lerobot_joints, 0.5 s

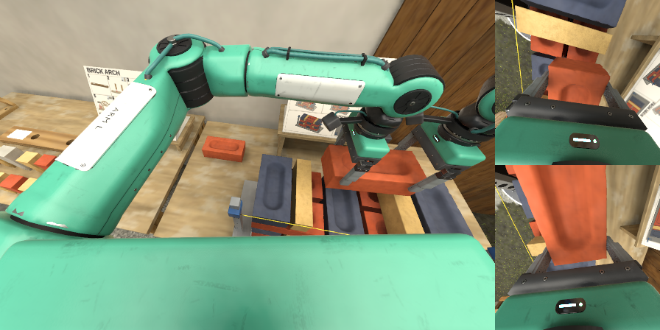R joints 139 93 -122 136 -80 103 -37, 347 -413 381, 0 0 -100, 99 -14 0, 102. L joints 99 -18 -86 87 98 -92 7, 369 -255 378, 0 1 -100, 99 -14 0, 102. Torso joints 657. Base. Head -1 56. Camera 125 -6 735, 56 0 -83, -1 -100 0
{"right_j1.pos": 138.6, "right_j2.pos": 93.1, "right_j3.pos": -122.2, "right_j4.pos": 136.4, "right_j5.pos": -79.9, "right_j6.pos": 102.6, "right_j7.pos": -37.1, "right_grip.pos": 93, "left_j1.pos": 98.6, "left_j2.pos": -17.6, "left_j3.pos": -86.0, "left_j4.pos": 86.8, "left_j5.pos": 98.0, "left_j6.pos": -92.1, "left_j7.pos": 7.0, "left_grip.pos": 93, "t1.pos": 656.7, "forward.pos": 0.0, "left.pos": 0.0, "turn_left.pos": 0.0, "pan.pos": -0.8, "tilt.pos": 55.9}

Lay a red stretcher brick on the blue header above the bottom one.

{"right_j1.pos": 138.2, "right_j2.pos": 92.4, "right_j3.pos": -122.6, "right_j4.pos": 135.2, "right_j5.pos": -79.9, "right_j6.pos": 102.4, "right_j7.pos": -37.8, "right_grip.pos": 84, "left_j1.pos": 98.6, "left_j2.pos": -17.9, "left_j3.pos": -86.0, "left_j4.pos": 85.6, "left_j5.pos": 97.9, "left_j6.pos": -92.1, "left_j7.pos": 6.5, "left_grip.pos": 84, "t1.pos": 657.4, "forward.pos": -62.3, "left.pos": 50.0, "turn_left.pos": -3.3, "pan.pos": -0.8, "tilt.pos": 55.9}
